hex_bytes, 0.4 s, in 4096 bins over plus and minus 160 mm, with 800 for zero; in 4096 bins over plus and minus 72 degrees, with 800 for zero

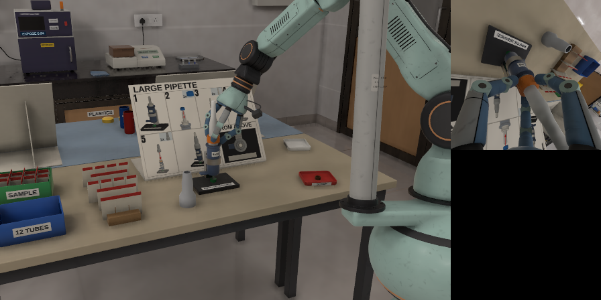R -23 402 1205, -45 88 -16, -83 -47 -31, 33, tips 0 -23 146, 23 12 146, -22 12 147. Base. Camera 555, 0 35 94, 100 -1 0

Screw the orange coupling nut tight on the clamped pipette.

81E80580A80466FAE6DEC800800800800800800800800800800800800
